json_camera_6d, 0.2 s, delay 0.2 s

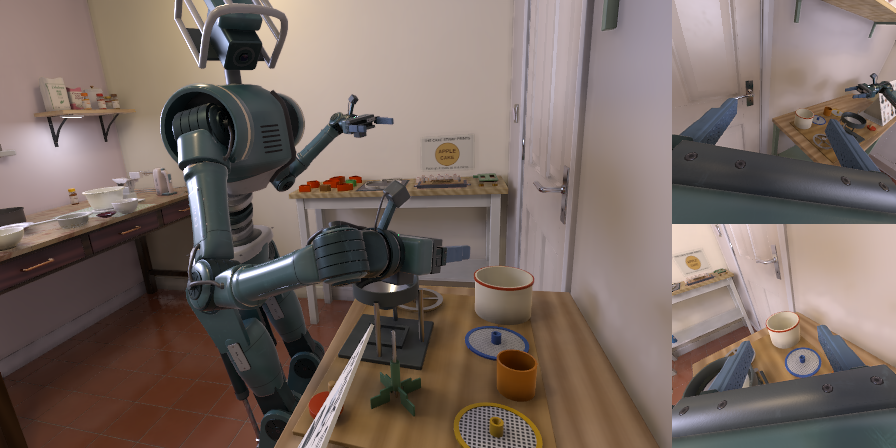R 161 39 617, 74 0 67, 67 8 -74, 80. L 135 -328 1288, 59 23 -78, -80 34 -50, 110. Base. Camera 454, -9 -96 -27
{"right": {"position": [0.161, 0.039, 0.617], "rotation": [0.052, -0.997, -0.057, 0.668, 0.077, -0.740], "gripper": 0.080}, "left": {"position": [0.135, -0.328, 1.288], "rotation": [-0.146, -0.911, -0.386, -0.796, 0.340, -0.500], "gripper": 0.110}, "base": [0.000, 0.000, 0.000]}

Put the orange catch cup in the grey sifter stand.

{"right": {"position": [0.213, 0.119, 0.587], "rotation": [0.180, -0.982, -0.058, 0.545, 0.149, -0.825], "gripper": 0.080}, "left": {"position": [0.136, -0.328, 1.288], "rotation": [-0.146, -0.911, -0.386, -0.797, 0.340, -0.500], "gripper": 0.110}, "base": [0.000, 0.000, 0.000]}
